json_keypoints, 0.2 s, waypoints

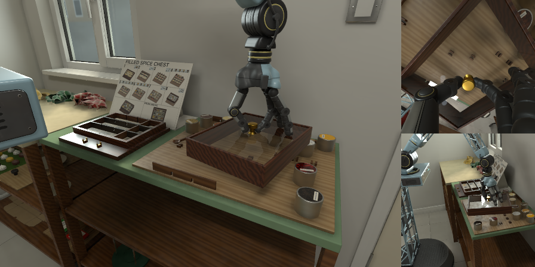R 656 -169 140, -1 -1 -100, 70 -71 0, 17, tips 0 -22 174, 30 96 176, 0 18 177, -30 95 176. Base. Camera 94 -457 381, 69 60 -40, 66 -76 0
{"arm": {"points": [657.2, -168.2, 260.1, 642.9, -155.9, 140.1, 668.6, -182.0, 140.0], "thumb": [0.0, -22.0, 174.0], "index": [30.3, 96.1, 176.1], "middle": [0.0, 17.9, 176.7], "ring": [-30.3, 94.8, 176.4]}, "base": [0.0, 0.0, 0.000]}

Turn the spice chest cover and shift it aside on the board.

{"arm": {"points": [657.5, -167.8, 252.0, 648.1, -161.1, 132.1, 663.3, -176.8, 132.0], "thumb": [0.0, 4.7, 160.8], "index": [30.3, 95.7, 176.2], "middle": [0.0, -24.6, 152.4], "ring": [-30.3, 94.4, 176.6]}, "base": [0.2, 0.0, 0.001]}
